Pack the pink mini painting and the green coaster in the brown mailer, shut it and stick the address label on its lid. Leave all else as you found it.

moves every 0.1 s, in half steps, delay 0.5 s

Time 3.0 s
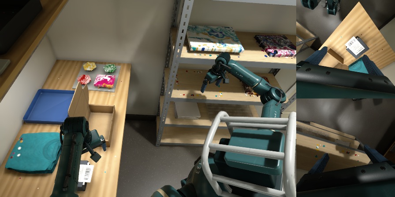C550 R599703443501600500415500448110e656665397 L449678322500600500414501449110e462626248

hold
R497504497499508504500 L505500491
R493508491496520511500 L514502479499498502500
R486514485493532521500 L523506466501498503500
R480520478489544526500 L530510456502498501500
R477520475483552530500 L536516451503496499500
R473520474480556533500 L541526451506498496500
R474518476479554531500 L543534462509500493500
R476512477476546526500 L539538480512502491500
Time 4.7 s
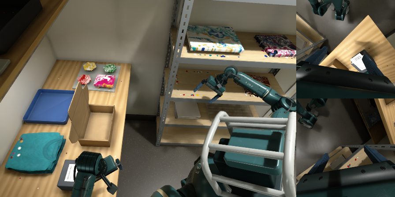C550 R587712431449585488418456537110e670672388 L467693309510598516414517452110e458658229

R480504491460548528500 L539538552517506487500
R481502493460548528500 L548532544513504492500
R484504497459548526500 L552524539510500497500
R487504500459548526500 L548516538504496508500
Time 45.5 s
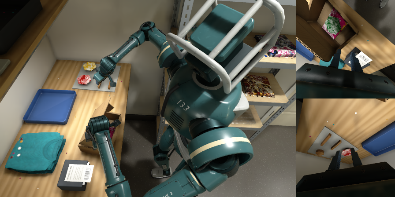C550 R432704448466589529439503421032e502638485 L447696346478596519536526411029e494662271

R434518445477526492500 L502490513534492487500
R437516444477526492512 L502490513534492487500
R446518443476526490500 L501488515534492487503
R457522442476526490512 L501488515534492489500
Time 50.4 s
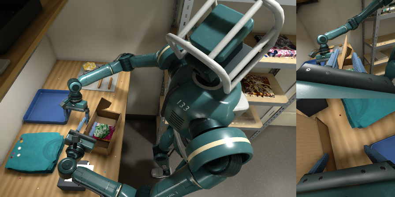C550 R410727389497591458402505518109e476666450 L442677361514508599590540484041e504683284

hold
hold
hold
hold
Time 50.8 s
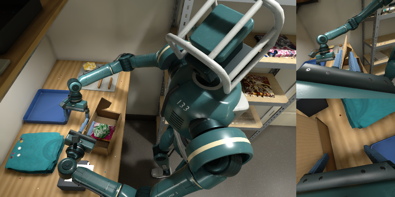C550 R410727389497591458402505518110e476666449 L442677361514508599590540484015e504683284

hold
L506504500501500504500
L511506498502500507500
L516508497501500509500
L518510498503500510500
L518512496502500511500
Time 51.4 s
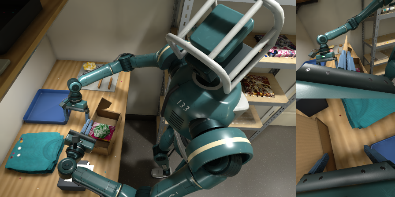C550 R410727389497591458402505518110e476666449 L442677361514508599590541483002e504683284

L518514496501502509500
L511512498501500504500
R500500500
hold
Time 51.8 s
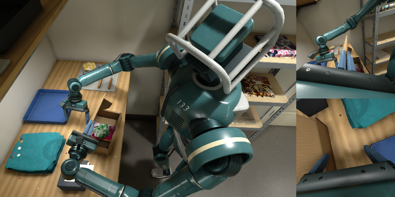C550 R410727389497591458402505518110e476666449 L444678361513508599587546484002e507684283

hold
L493502502499502491500
L484498503496502486500
L480496503496500486500
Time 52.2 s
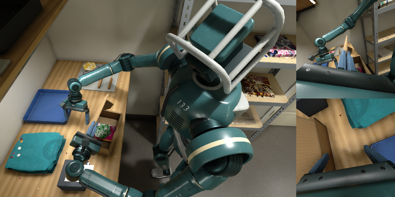C550 R410727389497591458402505518110e476666449 L447679360512508599584552485002e510687282

L482494504498498489516
L489496502498498493500
hold
hold
R501498504500500500483 L499498497
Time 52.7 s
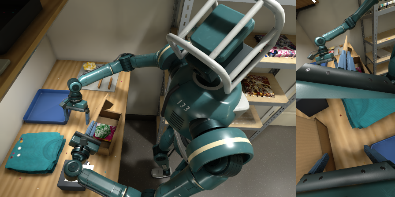C550 R411726389497591458402505518110e476666450 L445678360514508599586548484002e508685283

R496488522498500499500 L497498478
R496478543497500497463 L492500455497500501496
R508470567493502495500e518478546 L488516443490496503500
R525468579491502495460 L486536442483492505492
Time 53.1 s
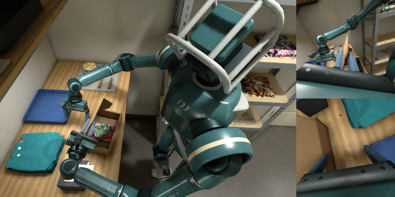C550 R410727389497591458402505518110e476666450 L443678361514508599589543484019e506684283

R540470586489500494500 L487554457479488505500
R549472583488500492460 L487566472474486508497e517500470
R565472576488500492465 L487572476471484509500e517500470
R578474557486500491460 L489570477471484509495
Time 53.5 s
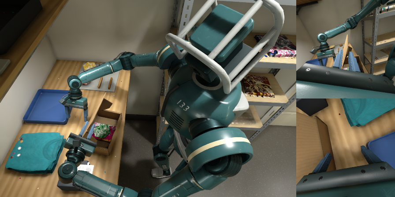C550 R410724394498590457402506518088e477664452 L442678356514509599589543484018e506683281

R590474540486502491466 L491572482472486507500
R596476521488502492466 L491568490476488507500
R596484498488500492500 L496554505486492504500
R589492481489500494500 L503538516
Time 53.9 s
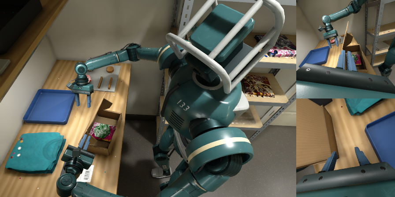C550 R418717412501587450403512519052e486659467 L439689346505525597588544484004e509682274

R568500475493500495500 L504520514
R544502477 L500506506
R522502486
hold
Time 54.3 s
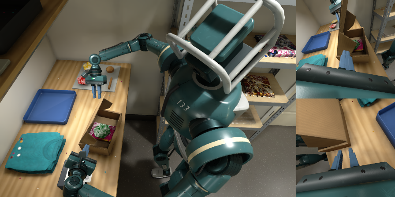C550 R437711421506581442404520518016e501651482 L437704343493544590587546485000e512683271

hold
L500500500499500502500
hold
R499500496 L501500503
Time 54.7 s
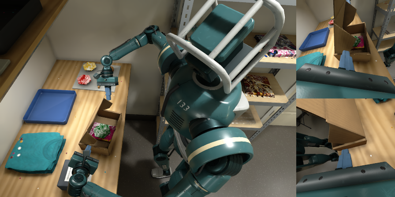C550 R452710417508578438404524517000e509644487 L437709345491546589587546485000e513685272

R497502480 L504500518
R496502463 L505502534499500502500
R496500463 L505502534
R495500471502500501500 L505502527
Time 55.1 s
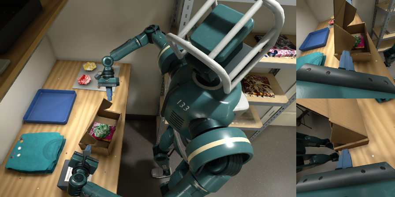C550 R453710416508578438404524517000e509644487 L437709345491546588587547485000e513685272

R498504480 L509506518
R503510484 L510510514
R508516488 L510514508
R511522493 L512520502
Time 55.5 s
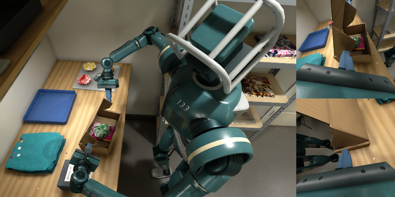C550 R453710412509578438404524517000e508646486 L438710349490546588587547485000e513686274

R511524498 L511524498
R509522499 L510522497
R504512499 L504512499
R503504499
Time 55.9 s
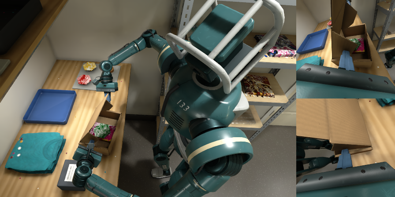C550 R452711407508579439404524517000e506649484 L439711353490546588587547485000e514687275

hold
hold
R500494523 L497494480502502501500
R497490545500500500513 L495482460504502501511
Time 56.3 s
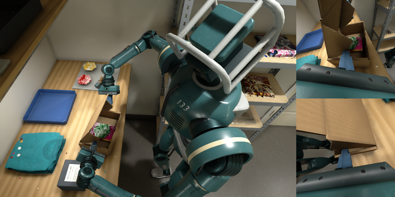C550 R455717406508578439404524517000e507651484 L442716353490546588587547485000e516689276

R469490553504500501500 L499456461513508500500
R439494548507498505530 L506430477522514497522
R413496542509498505500e462524476 L509414486529516497500
R405500530511500506535e449532465 L510408495530518498515
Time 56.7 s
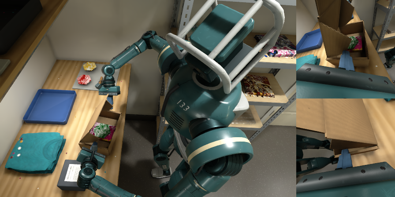C550 R455717407508578438404524517000e507651484 L442716353491546588587547485000e516689276

R398506513513500507500e438536453 L510406501530518498500
R401514493513498507539 L506414506529516497509
R411520464514498509500 L504430508522514497500
R423528441514500509540 L502452507515510499500
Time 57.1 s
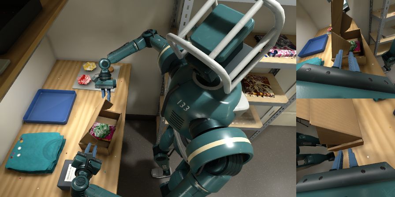C550 R446715418507581441404521517022e507649485 L442704345497535594586549485023e516687272

R432532429514500509533 L501474504
R440534422514500509535
R460530414511500506500
R482526413505500504521
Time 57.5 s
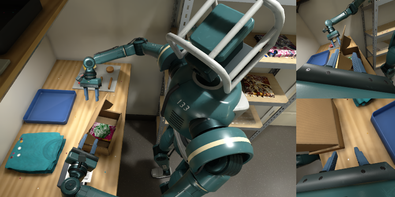C550 R424717419504586448403515518058e493657474 L444685346510513599584551485040e512685274

R495518428
R501512449
R502506475
R501502492
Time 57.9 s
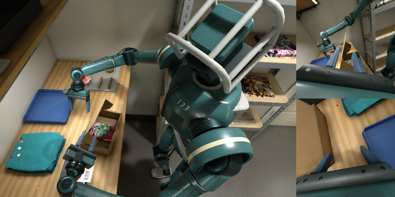C550 R410724403499590457402508518094e480662458 L444680346513509599584552485040e510684276

hold
hold
R510500501497502501500 L498496516499500496500
R516498502497502503500 L498492537498502493500
